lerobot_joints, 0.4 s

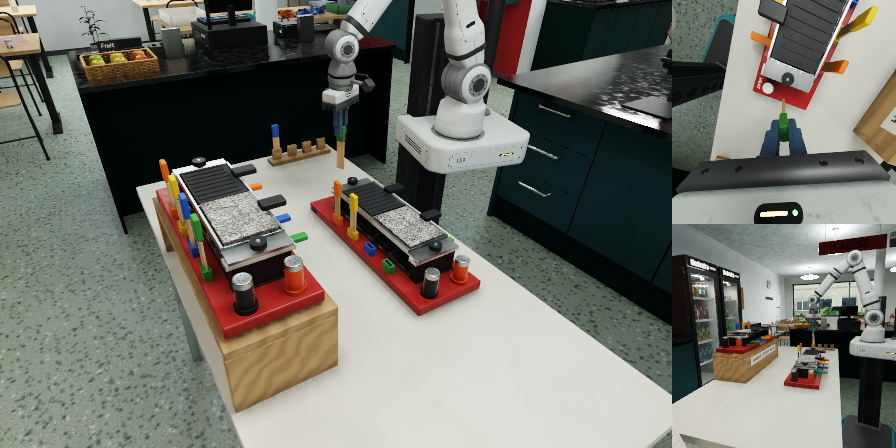R joints 82 14 125 0 41 58, 115 -402 246, 0 -1 -100, 65 -76 0, 11. Torso joints 611. Base. Camera 1233 -729 719, -80 22 -56, 27 96 0
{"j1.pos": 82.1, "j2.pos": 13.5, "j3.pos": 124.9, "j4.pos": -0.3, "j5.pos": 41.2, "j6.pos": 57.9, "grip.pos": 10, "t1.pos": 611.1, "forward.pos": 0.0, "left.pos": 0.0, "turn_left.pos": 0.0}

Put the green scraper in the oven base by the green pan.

{"j1.pos": 67.2, "j2.pos": 16.1, "j3.pos": 120.4, "j4.pos": -0.5, "j5.pos": 43.1, "j6.pos": 84.3, "grip.pos": 0, "t1.pos": 611.1, "forward.pos": 0.2, "left.pos": 0.0, "turn_left.pos": 0.0}
